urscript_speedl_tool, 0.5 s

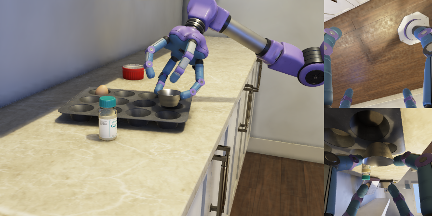R 22 243 948, -39 67 -63, 36 -52 -77, 84, tips 0 -56 179, 55 2 178, 0 48 177, -47 0 177. L 347 71 270, 0 100 0, -10 0 99, 195, tips 0 110 179, 110 0 179, 0 -110 179, -110 0 179. Camera 356, 1 31 95, 100 -4 0

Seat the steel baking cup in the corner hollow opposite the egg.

speedl(in_tool([-0.003, 0.049, 0.060, -0.01, 0.01, -0.02]), a=5) # right
rq_move(165) # right
set_thumb([0.000, 0.000, 0.000]) # right
set_index([0.000, 0.000, 0.000]) # right
set_middle([0.000, 0.000, 0.000]) # right
set_ring([0.000, 0.000, 0.000]) # right
speedl(in_tool([0.000, 0.000, 0.000, 0.00, 0.00, 0.00]), a=5) # left
rq_move(0) # left
set_thumb([0.000, 0.000, 0.000]) # left
set_index([0.000, 0.000, 0.000]) # left
set_middle([0.000, 0.000, 0.000]) # left
set_ring([0.000, 0.000, 0.000]) # left
